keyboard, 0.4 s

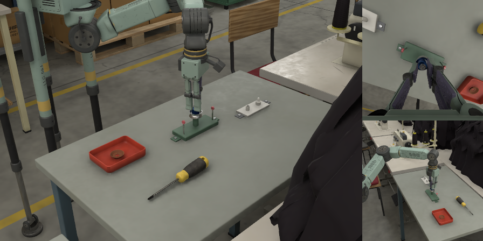R 29 632 1194, 0 100 0, -41 0 -91, 21. Base. Camera 725, -1 50 86, 100 2 0

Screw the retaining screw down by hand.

> a1 r1 w1 q48
